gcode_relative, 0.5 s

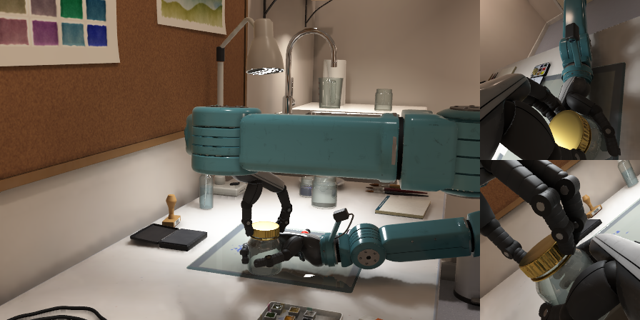R 574 299 37, -8 97 -21, 100 8 0, 34, tips 15 22 123, 21 72 123, 4 69 125. L 576 271 96, 0 0 -100, -3 100 0, 50, tips 16 -12 125, 21 -78 125, 4 -78 125. Camera -363 756 424, 89 -41 -18, -41 -91 1

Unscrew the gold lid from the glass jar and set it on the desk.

T1 G91 G1 X0.0 Y0.0 Z0.0 A0.0 B0.0 C0.0 S18.8
T1 M100 (index) 0.5 1.0 0.7
T2 G91 G1 X-0.4 Y-0.1 Z0.3 A0.0 B0.1 C10.3 S34.2
T2 M100 (thumb) 1.3 -18.5 -8.0
T2 M100 (index) -0.3 13.0 -4.6
T2 M100 (middle) 0.0 7.3 -2.2
